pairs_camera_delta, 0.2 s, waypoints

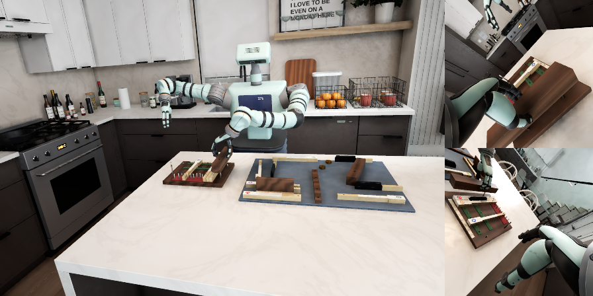R -274 -124 1436, 8 94 33, -3 33 -94, 81, tips 13 -10 103, 20 89 104, 5 90 105. L 1 33 1248, 6 94 34, 96 3 -26, 31, tips 12 -17 104, 20 -61 105, 5 -61 105. Base. Camera 1450, -8 -94 -33

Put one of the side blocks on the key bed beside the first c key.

R: position x=+0 y=+0 z=+0 thumb thumb_x=+0 thumb_y=+0 thumb_z=-1 index index_x=+0 index_y=+0 index_z=+0 middle middle_x=+0 middle_y=+0 middle_z=+0 | L: position x=+0 y=+6 z=+2 rotation rx=+0.0 ry=-0.2 rz=-0.1 grip=-15 thumb thumb_x=+2 thumb_y=-15 thumb_z=-3 index index_x=-1 index_y=+9 index_z=-2 middle middle_x=+0 middle_y=+6 middle_z=-3 | base forward=+0 left=+0 turn_left=+0.0
